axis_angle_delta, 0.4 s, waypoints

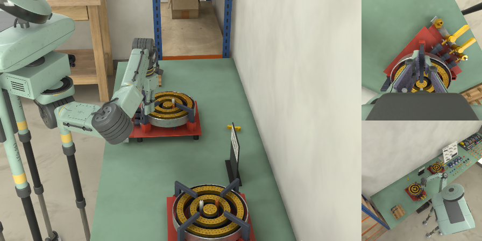R 465 213 134, 0 -1 -100, -96 29 0, 10. Base. Camera 1183 -987 1005, -36 75 -56, 90 43 -1

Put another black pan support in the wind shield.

position: 0.0 0.0 -0.9; rotation: 0.72 -0.69 -0.05 0.1; gripper: 0.0
base: 0.0 0.0 0.0
